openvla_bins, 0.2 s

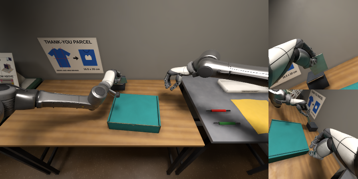R 205 -14 657, -13 78 61, -71 -51 49, 9, tips 16 38 134, 24 63 135, 6 63 135, -11 64 131. L -96 -72 740, 30 4 95, -3 100 -3, 0, tips 18 -46 133, 24 -58 134, 7 -57 135, -11 -46 60. Base. Head 0 42. Camera 1443, 0 -74 -67

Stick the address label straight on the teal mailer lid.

124 129 128 128 124 124 22 128 128 128 128 128 128 128 127 128 128 127 128 132 131 123 128 129 129 0 128 129 128 128 128 128 128 128 128 128 128 128 128 128 128 128 128
